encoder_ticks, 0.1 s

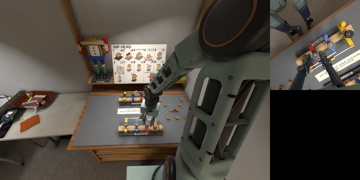R joints 17 17 27 138 -16 28 -138, 343 44 983, 0 0 -100, 32 95 0, 33. Torso joints 446. Base. Camera 3 133 1587, 73 -2 -68, -2 -100 0
2245,2240,2358,3616,1865,2369,475,33,446,0,0,2048

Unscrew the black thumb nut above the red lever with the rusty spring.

2225,2233,2340,3615,1879,2374,547,33,446,0,0,2048
